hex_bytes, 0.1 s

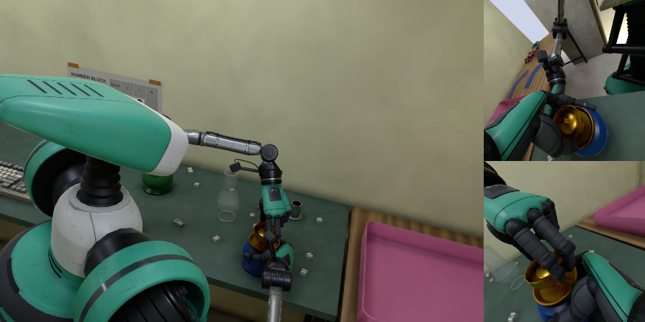R 154 805 915, -47 50 73, 84 0 54, 96, tips 16 -19 119, 22 99 126, 4 102 126, -12 101 123, -28 99 105. L 150 740 915, 3 100 2, -24 -1 97, 59, tips 15 -9 124, 23 -84 125, 5 -82 125, -10 -43 56, -22 -41 51. Base. Camera 868, 5 49 87, 99 -11 0

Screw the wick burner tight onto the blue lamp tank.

8008008008008008001278008008008008008008008008008008008008008008007FF7F580380B7F79B1899800800800800800800800800800800800800800800800800800800
